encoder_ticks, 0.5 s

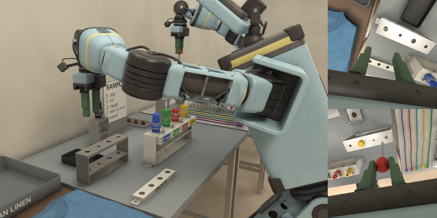R joints 159 55 -108 79 -70 111 -148, 499 -423 384, 0 1 -100, -15 -99 -1, 26. L joints 131 47 -91 86 99 -100 40, 557 307 246, 0 0 -100, 1 -100 0, 44. Torso joints 405. Base. Camera 42 1107 501, 32 -91 -26, -94 -33 2
3855,2677,817,2942,1255,3313,367,26,3541,2584,1008,3025,3176,911,2502,44,405,0,0,2048

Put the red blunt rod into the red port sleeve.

3888,2601,850,3079,1368,3284,591,20,3540,2584,1007,3025,3176,912,2502,44,405,0,0,2048
